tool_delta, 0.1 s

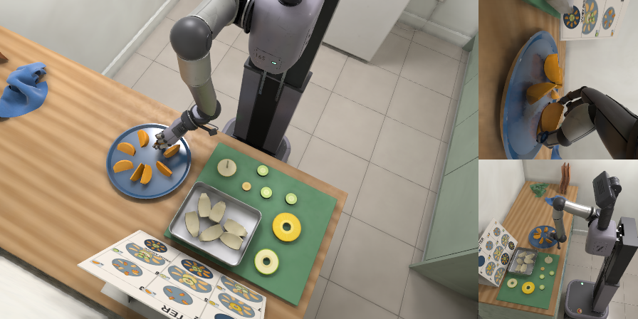R -162 967 513, -64 73 23, -49 -16 -86, 37, tips 12 4 104, 13 71 105, 5 37 58, -8 34 52. Base. Camera 1016, 9 90 42, 100 -10 0

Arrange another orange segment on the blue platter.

R495511499505543495485t500508500i501492500m500500497r500500498 B500500500
